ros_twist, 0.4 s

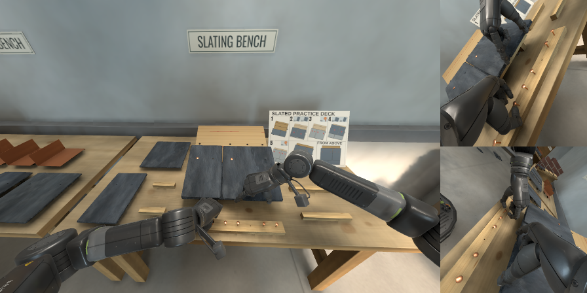R 477 -95 861, 14 0 -99, -1 100 0, 72, tips 16 -12 123, 15 107 123, 7 43 74, -10 41 66, -22 39 59. L 421 50 810, 16 4 -99, -85 52 -12, 11, tips 18 -29 106, 17 -66 107, 7 -44 74, -10 -40 66, -21 -39 59. Base. Head 3 28. Camera 138 4 1330, 83 5 -56, 5 -100 -1

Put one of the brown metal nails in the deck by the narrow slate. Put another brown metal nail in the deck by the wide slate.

right_twist: {linear: {x: -0.001, y: 0.000, z: 0.003}, angular: {x: 0.00, y: 0.00, z: 0.00}}
right_gripper: {position: 0.068}
right_thumb: {thumb_x: 0.012, thumb_y: 0.009, thumb_z: 0.002}
right_index: {index_x: 0.000, index_y: 0.000, index_z: 0.000}
right_middle: {middle_x: 0.000, middle_y: 0.000, middle_z: 0.000}
right_ring: {ring_x: 0.000, ring_y: 0.000, ring_z: 0.000}
right_little: {little_x: 0.000, little_y: 0.000, little_z: 0.000}
left_twist: {linear: {x: 0.000, y: 0.000, z: 0.000}, angular: {x: 0.00, y: 0.00, z: 0.00}}
left_gripper: {position: 0.010}
left_thumb: {thumb_x: 0.000, thumb_y: 0.000, thumb_z: 0.000}
left_index: {index_x: 0.000, index_y: 0.000, index_z: 0.000}
left_middle: {middle_x: 0.000, middle_y: 0.000, middle_z: 0.000}
left_ring: {ring_x: 0.000, ring_y: 0.000, ring_z: 0.000}
left_little: {little_x: 0.000, little_y: 0.000, little_z: 0.000}
cmd_vel: {linear: {x: 0.000, y: 0.000}, angular: {z: 0.000}}
head: {pan: 0.00, tilt: 0.00}
